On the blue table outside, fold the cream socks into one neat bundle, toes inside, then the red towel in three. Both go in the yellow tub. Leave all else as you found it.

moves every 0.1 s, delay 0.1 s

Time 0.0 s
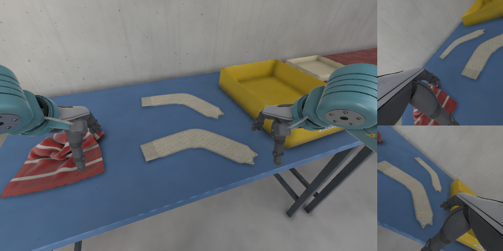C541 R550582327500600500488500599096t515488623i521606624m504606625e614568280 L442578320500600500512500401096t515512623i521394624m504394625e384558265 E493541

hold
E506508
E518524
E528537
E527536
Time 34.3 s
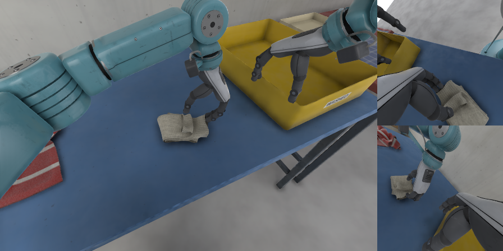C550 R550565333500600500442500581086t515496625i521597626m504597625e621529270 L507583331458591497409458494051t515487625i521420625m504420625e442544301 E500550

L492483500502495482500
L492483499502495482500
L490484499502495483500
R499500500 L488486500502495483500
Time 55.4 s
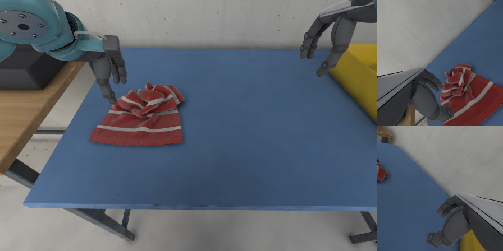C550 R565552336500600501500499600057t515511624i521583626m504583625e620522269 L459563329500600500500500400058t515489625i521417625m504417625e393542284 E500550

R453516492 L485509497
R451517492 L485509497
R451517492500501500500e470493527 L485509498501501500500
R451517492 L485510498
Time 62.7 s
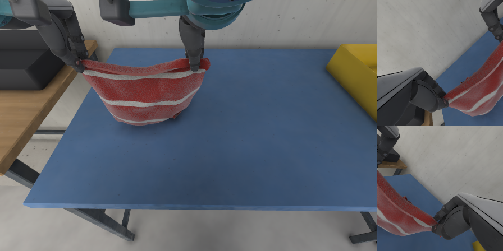C550 R504538323500597526500474597003t514533624i522550625m504551625e578502289 L453537323500597525499525403001t513467625i519451625m504450626e387526278 E500550

R517453482511500500500e516467472 L517453482511500500500e508453491
R516453481511500500500e515473474 L517453481512500500500e510454489
R516454481511500500500e513480477 L516454482512500500500e510455484
R515454481511500500500e512482478 L515453481511500500500e512459484
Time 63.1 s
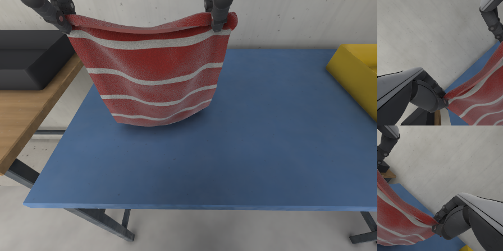C550 R511517316499591542500458591003t514534624i522550625m504552625e585490278 L460517316500591542499542409001t513467625i519451625m504450626e391506273 E500550

R515455479511500499500e511483477 L515453479511500499500e514467488
R514455478511500499500 L515454478512500499500e516472491
R514455477511500500500 L513455477512500500500e517473490
R513455476511500500500 L513455476511500500500e517474488
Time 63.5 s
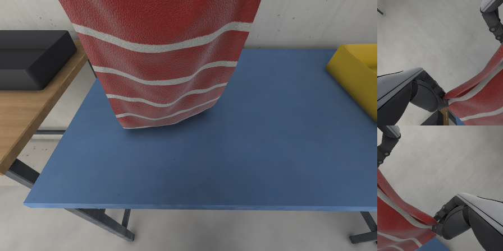C550 R517500308500584555500445584002t514534624i522550626m504552626e589485271 L466500308500584554500554416001t513467625i519451625m504449626e396495269 E500550

R513455475512500500500 L513455475511500500500e517475486
R512456476511500500500e505492483 L513456476511500500500e517476485
R513457477511500500500 L513457477511500500500
R512461479510500500500 L512461478510500500500
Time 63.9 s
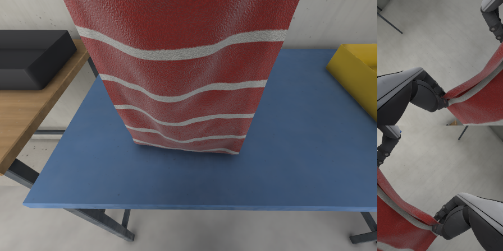C550 R523478297500572569500431572002t514534624i522550626m504552626e593479260 L472477297500573569500569427001t513466625i519451625m504449626e405482262 E500550

R509470483508501500500 L509470483508500500500
R505480489505501500500 L506480489506500500500
R502490496 L502490496
R500497499501500500500
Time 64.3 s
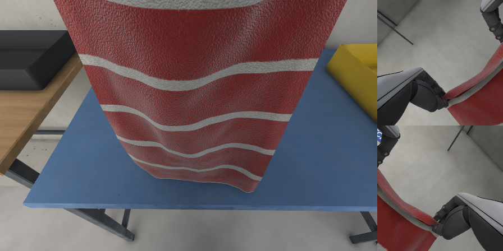C550 R527466291500565576500424565002t514535624i522550626m504552626e593477256 L475466291500566575500575434001t513466625i519451625m504449626e409478259 E500550

hold
hold
hold
hold
